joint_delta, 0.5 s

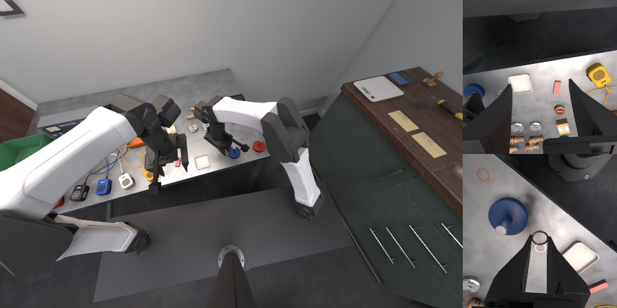R joints 40 37 77 64 89 1, 356 -48 77, 1 2 -100, -63 78 1, 21. L joints 35 -1 99 79 91 37, 245 142 203, 4 -1 -100, -4 100 -1, 75. Camera 18 -11 688, 47 -8 -88, -17 -98 0

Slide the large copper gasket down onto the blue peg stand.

R439491476532499499498
